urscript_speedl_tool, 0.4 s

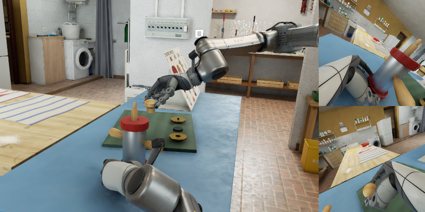R -16 239 886, -60 64 -47, -59 4 81, 25, tips 13 19 134, 16 73 135, 7 47 69, -11 45 61. L -60 355 660, 23 39 89, 97 -4 -23, 40, tips 12 -11 134, 17 -88 136, 7 -48 67, -11 -47 60. Base. Camera 381, 1 27 96, 100 -4 0

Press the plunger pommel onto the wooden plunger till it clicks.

speedl(in_tool([0.181, -0.145, 0.054, 0.30, -0.01, -0.25]), a=5) # right
rq_move(231) # right
set_thumb([0.000, 0.000, 0.000]) # right
set_index([0.000, 0.000, 0.000]) # right
set_middle([0.000, 0.000, -0.002]) # right
set_ring([0.000, 0.000, 0.000]) # right
speedl(in_tool([0.000, 0.000, 0.000, 0.00, 0.00, 0.00]), a=5) # left
rq_move(192) # left
set_thumb([0.000, 0.000, 0.000]) # left
set_index([0.001, -0.002, 0.002]) # left
set_middle([0.000, 0.000, 0.000]) # left
set_ring([0.000, 0.000, 0.000]) # left
set_base([0.000, 0.000, 0.000])
